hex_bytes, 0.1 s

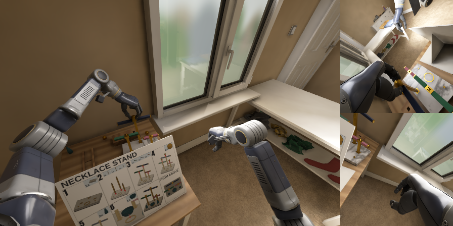R 200 504 371, 0 100 0, -23 0 97, 11, tips 15 29 124, 15 65 125, 6 43 74, -10 40 66, -22 39 60. L -192 448 515, 0 100 -1, -100 0 -8, 19, tips 15 -30 124, 24 -63 125, 6 -63 125, -10 -41 57, -22 -41 52. Base. Head 4 39. Camera 1434, 0 64 77, 100 0 0

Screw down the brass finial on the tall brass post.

800800800800800800E3B8008008008008008008008008008008008008008008007EB7F48018017F58C4F577F47F97FE800800800800800800800800800800800800800800800800800
